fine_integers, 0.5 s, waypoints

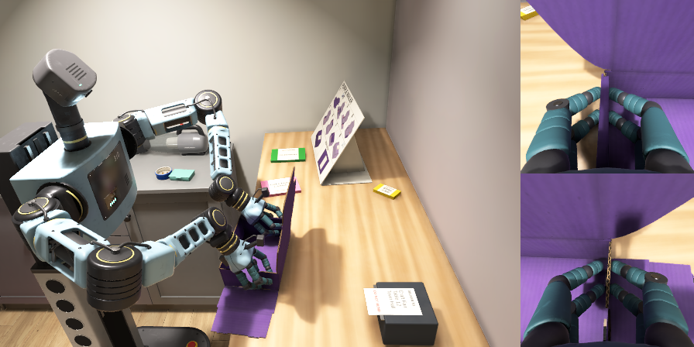R 515 -122 886, 55 -4 -84, -7 -100 0, 8, tips 19 -13 129, 19 11 129, -19 10 129, -19 -11 129. L 548 94 887, 76 -8 -64, -10 -100 1, 4, tips 18 7 128, 19 -13 129, -19 -14 129, -19 6 127. Base. Camera 643 -847 1643, -13 85 -51, 99 9 -9
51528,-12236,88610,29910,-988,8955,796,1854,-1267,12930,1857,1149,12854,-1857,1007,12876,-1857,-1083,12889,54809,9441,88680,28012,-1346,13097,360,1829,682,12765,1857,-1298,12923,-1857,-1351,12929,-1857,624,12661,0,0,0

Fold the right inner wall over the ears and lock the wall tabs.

51685,-12303,88734,29970,-1041,8816,0,1854,-95,12424,1857,-674,12022,-1857,-812,11994,-1857,782,12003,55066,9474,88512,28005,-1344,13044,0,1866,-409,12198,1857,949,11731,-1857,952,11767,-1857,-762,11866,-2,-7,1
